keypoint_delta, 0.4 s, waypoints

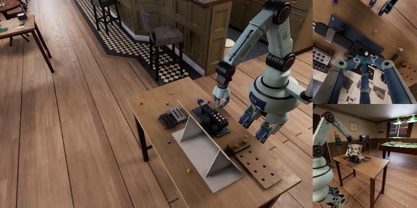R 304 845 879, 0 100 -1, 47 -1 -88, 7, tips 0 -12 146, 10 6 146, -10 6 147. Base. Camera 1003, -5 67 74, 100 8 0

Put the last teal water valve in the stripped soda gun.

R493534511504500495497501507t500508496i489494493m510494495
